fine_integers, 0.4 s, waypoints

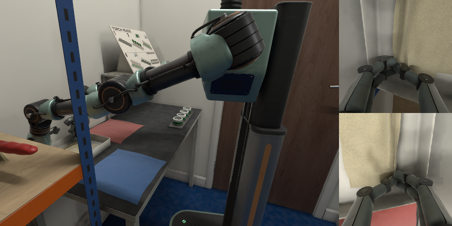R 688 -53 777, 21 0 -98, 96 -20 21, 0, tips 0 -5 142, 12 5 144, -12 7 145. L 736 140 777, 32 -7 -95, -92 21 -33, 0, tips 0 4 142, 12 -6 145, -12 -5 144. Base. Camera 165 684 1216, 10 -93 -34, -99 -12 3
68757,-5313,77664,23214,18940,2464,0,0,-454,14199,1152,512,14415,-1151,682,14471,73613,14019,77655,-18148,22712,-3784,0,0,379,14182,1152,-610,14451,-1151,-456,14392,0,0,0

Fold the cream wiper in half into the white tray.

68765,-5349,77648,23210,18939,2452,0,0,647,13600,1152,-287,14015,-1152,-317,13972,73309,14103,77647,-18147,22719,-3766,0,0,-621,13582,1152,290,13951,-1151,244,13992,52,31,0
